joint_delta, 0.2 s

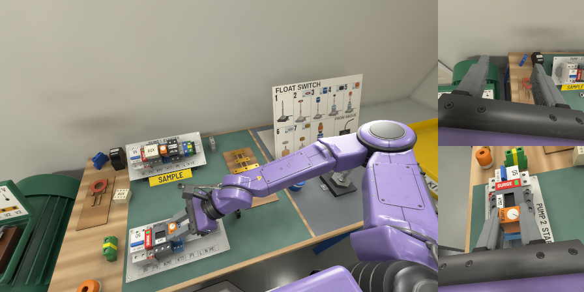R joints 100 47 65 136 79 19 -7, 320 52 87, 0 83 -56, 100 0 0, 27. L joints 142 87 73 102 70 87 -20, 534 446 368, 75 -15 -64, -20 -98 0, 64. Torso joints 718. Base. Camera 127 -22 585, 67 -19 -72, -28 -96 0

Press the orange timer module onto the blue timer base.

R491495495496480497513473 L500499500498501499500500 B500500500
